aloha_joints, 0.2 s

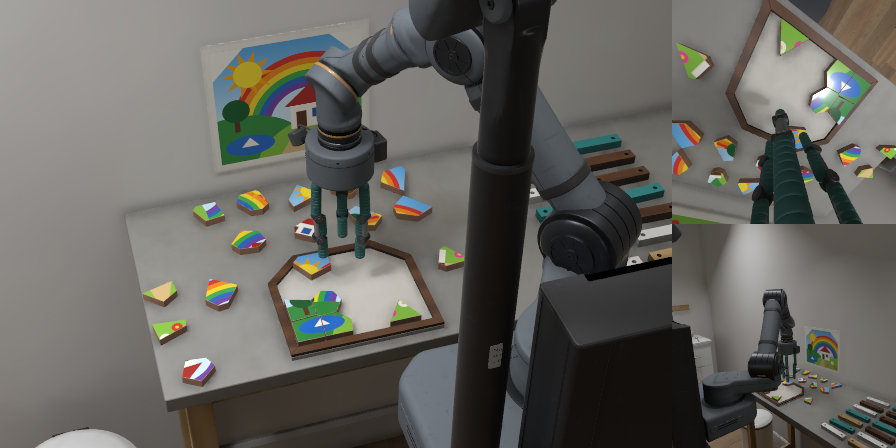R joints 32 -72 33 98 -15 57 132, 489 166 850, 0 0 -100, -95 30 0, 49. Torso joints 673. Base. Camera -728 488 1947, 74 -19 -64, -27 -96 -2
[0.556, -1.251, 0.582, 1.703, -0.260, 1.000, 2.300, 0.39, 0.673, 0.000, 0.000, 0.000]

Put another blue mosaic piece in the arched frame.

[0.555, -1.107, 0.655, 1.580, -0.289, 1.061, 2.197, 0.41, 0.674, 0.000, 0.000, 0.000]
